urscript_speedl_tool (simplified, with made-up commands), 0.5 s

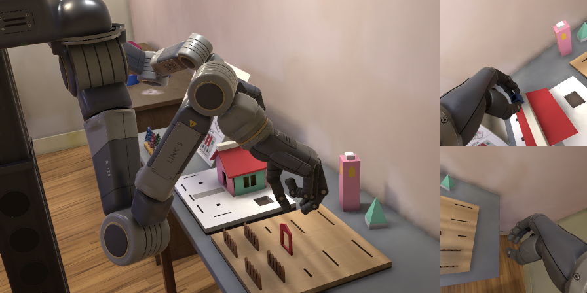R 84 413 720, -1 100 0, 100 1 -8, 14, tips 15 32 124, 24 61 125, 6 62 125, -10 41 66, -22 39 60. L 34 460 1241, 3 100 0, -94 3 -34, 15, tips 14 -31 124, 24 -61 126, 6 -61 125, -10 -41 61, -22 -40 55. Base. Camera 635, -4 39 92, 100 9 0

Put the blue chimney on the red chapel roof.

right: speedl(in_tool([0.000, 0.000, 0.000, 0.00, 0.00, 0.00]), a=5)
right: rq_move(218)
right: set_thumb([0.000, 0.000, 0.000])
right: set_index([0.000, 0.000, 0.000])
right: set_middle([0.000, 0.000, 0.000])
right: set_ring([0.000, 0.000, 0.000])
right: set_little([0.000, 0.000, 0.000])
left: speedl(in_tool([0.001, 0.000, 0.012, -0.01, 0.00, -0.01]), a=5)
left: rq_move(254)
left: set_thumb([0.002, 0.000, 0.000])
left: set_index([0.001, 0.002, -0.001])
left: set_middle([0.000, 0.000, 0.000])
left: set_ring([0.000, 0.000, 0.000])
left: set_little([0.000, 0.000, 0.000])
set_base([0.000, 0.000, 0.000])
